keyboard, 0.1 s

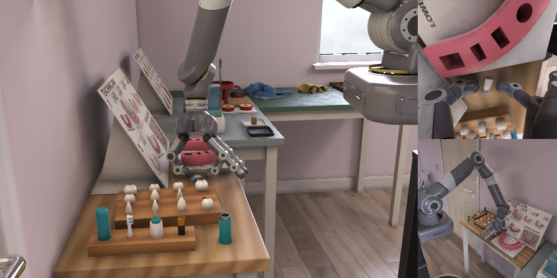R -39 425 1086, -1 98 -22, 98 -4 -22, 31, tips 0 -27 158, 30 124 157, 0 26 160, -30 125 157. Base. Camera 435, 0 28 96, 100 2 0

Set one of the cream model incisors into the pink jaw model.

> s1 i1 e3 x5 thumb 0 2 -1 index 0 -3 3 middle 0 -4 -2 ring 0 -3 2
